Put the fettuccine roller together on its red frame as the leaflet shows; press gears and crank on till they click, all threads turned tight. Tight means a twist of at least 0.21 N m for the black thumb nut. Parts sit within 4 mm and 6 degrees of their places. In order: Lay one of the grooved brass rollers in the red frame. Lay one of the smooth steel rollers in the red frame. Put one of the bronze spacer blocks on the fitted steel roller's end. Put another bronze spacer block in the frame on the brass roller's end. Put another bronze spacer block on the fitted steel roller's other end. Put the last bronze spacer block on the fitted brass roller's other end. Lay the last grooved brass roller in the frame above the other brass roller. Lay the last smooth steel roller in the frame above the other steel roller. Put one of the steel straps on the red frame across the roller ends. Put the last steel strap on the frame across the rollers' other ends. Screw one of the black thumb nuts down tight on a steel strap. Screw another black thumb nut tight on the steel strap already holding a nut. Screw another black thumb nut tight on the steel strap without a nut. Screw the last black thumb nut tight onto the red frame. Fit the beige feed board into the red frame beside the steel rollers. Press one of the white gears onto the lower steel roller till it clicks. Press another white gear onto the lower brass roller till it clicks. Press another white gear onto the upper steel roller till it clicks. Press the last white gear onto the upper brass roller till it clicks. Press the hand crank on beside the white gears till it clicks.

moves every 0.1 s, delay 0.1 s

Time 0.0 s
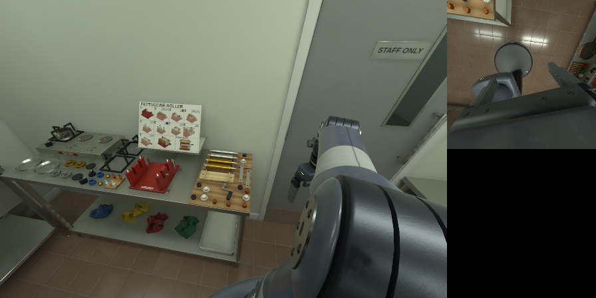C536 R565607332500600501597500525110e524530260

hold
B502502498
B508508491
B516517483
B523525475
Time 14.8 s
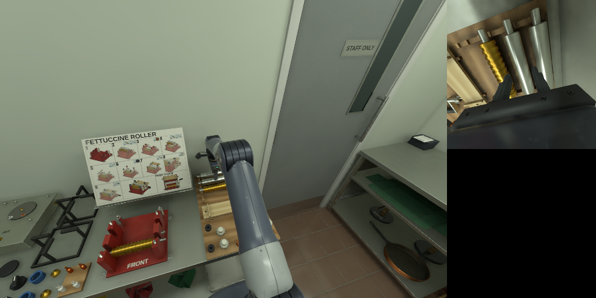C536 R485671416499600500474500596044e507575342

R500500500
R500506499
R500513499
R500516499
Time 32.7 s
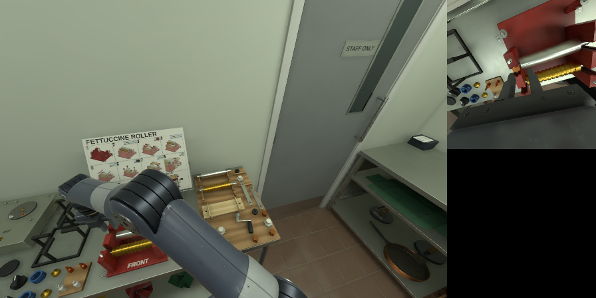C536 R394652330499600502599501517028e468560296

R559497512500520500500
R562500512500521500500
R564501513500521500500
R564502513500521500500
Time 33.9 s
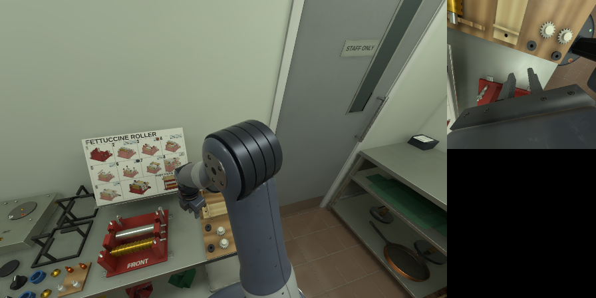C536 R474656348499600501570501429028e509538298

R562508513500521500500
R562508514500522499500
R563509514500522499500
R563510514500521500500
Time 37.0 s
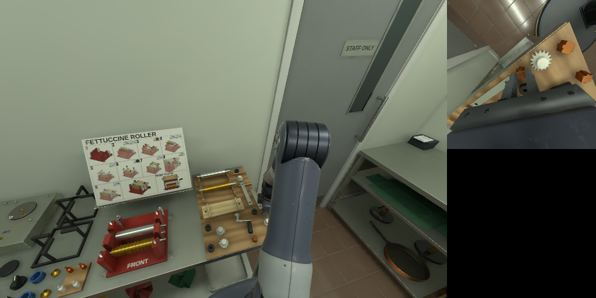C536 R548681364500600501488501401019e539549321

hold
R500500499500500500490
hold
R500499499
R500493499
R499485499500499500500
R492482497500496500500
R482482494500492500500
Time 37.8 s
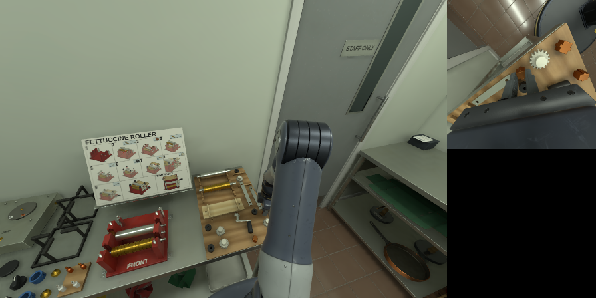C536 R547677364500600501489501401019e538546318

R469482490500487500500
R458482487500484500500
R450483484500482500500
R445484482500481500500
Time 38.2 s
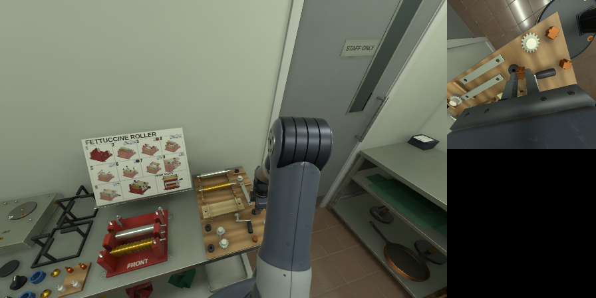C536 R532669360500600501509501400019e529541309

R444485482500480501500
R443485482499479501500
R443486482499480501500
R443487482500480501500
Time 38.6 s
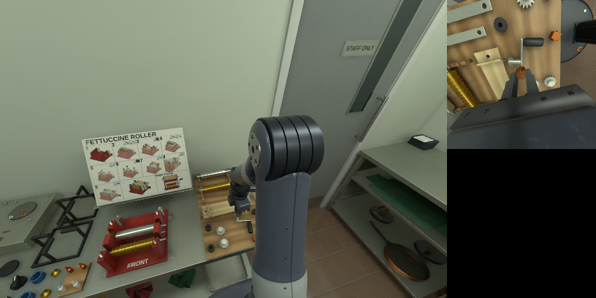C536 R508663352500600501539501408019e519537300

R442487481500479501500
R442488482500480501500
R442489482500480500500
R442489482499480500500
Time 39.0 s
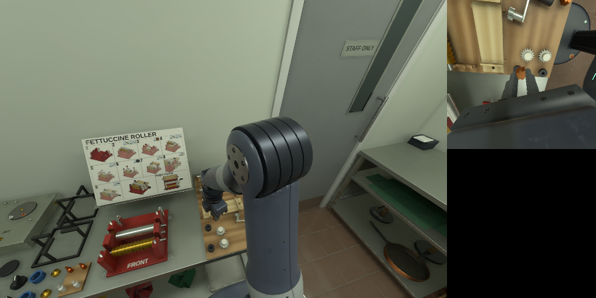C536 R482658344500600501565501424019e510536294

R442489482499480501500
R442490482500479501500
R442490482500479501500
R441490482499480501500
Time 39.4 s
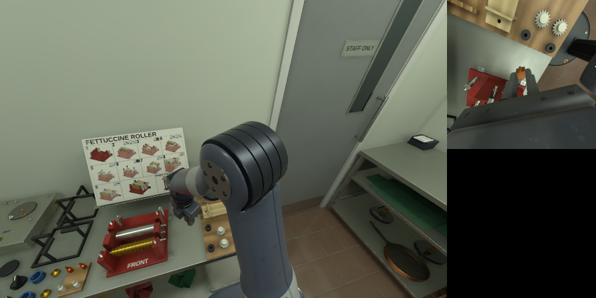C536 R457653335500600501585501447019e501538291

R441491482499480501500
R442492482500480501500
R441493482500479501500
R442493482500479501500
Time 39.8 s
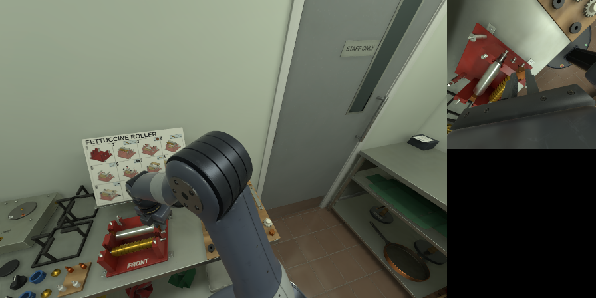C536 R432650327499600500597501475019e489542290

R442494482500480501500
R443495482500480500500
R447497484500481500500
R452500485499483501500
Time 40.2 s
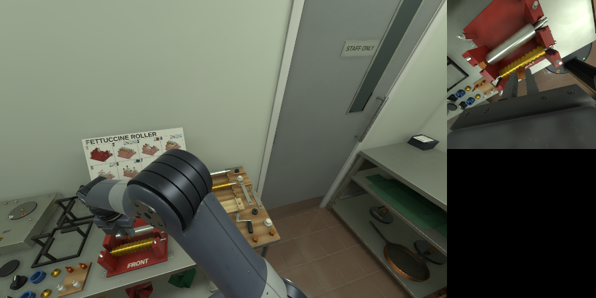C536 R406647319500600500600500506019e474551289

R462503488499486501500
R472505491500490501500
R485508495500494501500
R494510497
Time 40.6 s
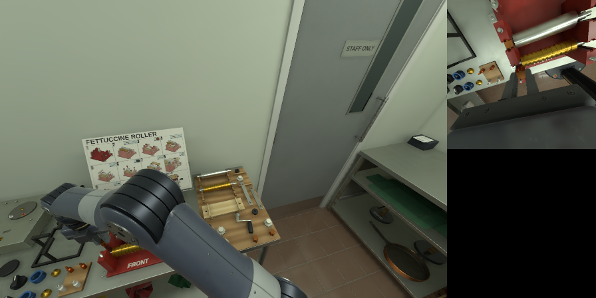C536 R391649314499600500597501525019e466559289

R499507499500499500500
hold
hold
hold
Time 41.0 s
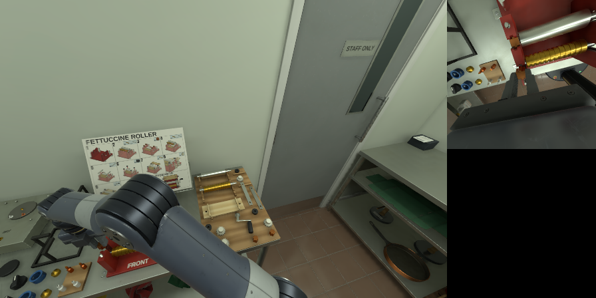C536 R390652314499600500596501526019e464560289

hold
R502499500
R503499500
hold
hold
R501499500
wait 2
R501501500
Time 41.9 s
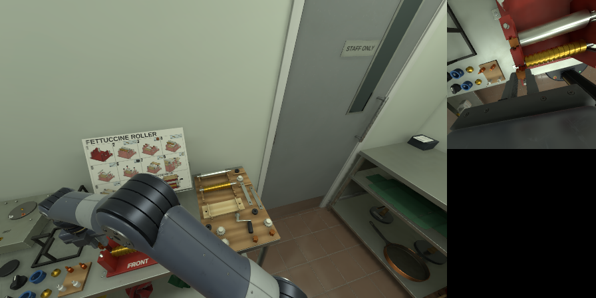C536 R390652314499600500596501526019e465560289

R501503499500500501500
R501504499
R501504499
R501504500
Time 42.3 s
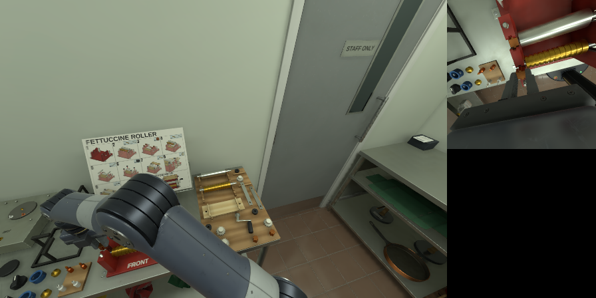C536 R390654314499600499596501526019e464560289

R501504500
R501504500
R501504500
R502504500
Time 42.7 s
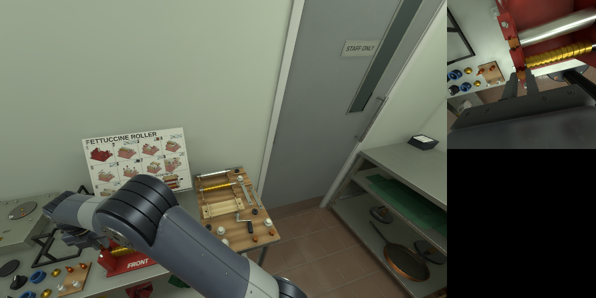C536 R390656314499600499596501526019e464561289

R502504500
hold
hold
hold
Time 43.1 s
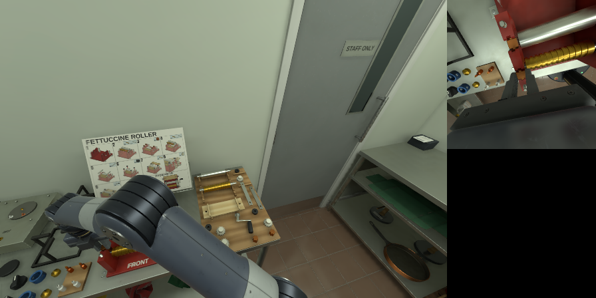C536 R390658314499600499596501526019e464561290

R501499500500500500510
R501499500500500500509
hold
R502498500
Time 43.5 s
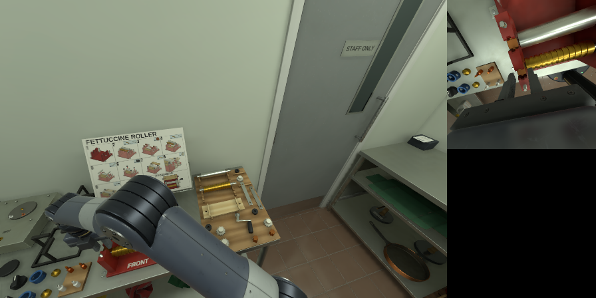C536 R390658314499600499596501526028e463561290

R502491500500501500500
R504485500500502500500
R512482501500506500500
R523483502500511500500
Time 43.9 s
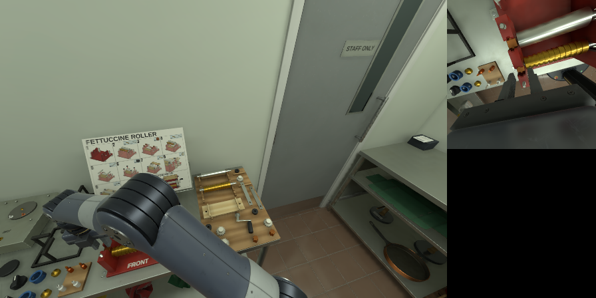C536 R393653314499600499598501522028e466558289

R535487504500516500500
R546492506500519500500
R555495507500522500500
R560498507500524500500
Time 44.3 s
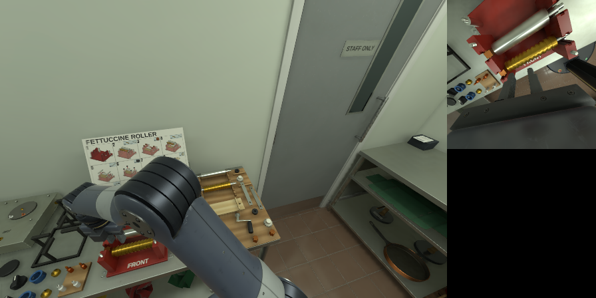C536 R411649317498600500600502494028e480547288

R562501508500525500500
R562503508500525499500
R561505508500525499500
R561506508500525499500
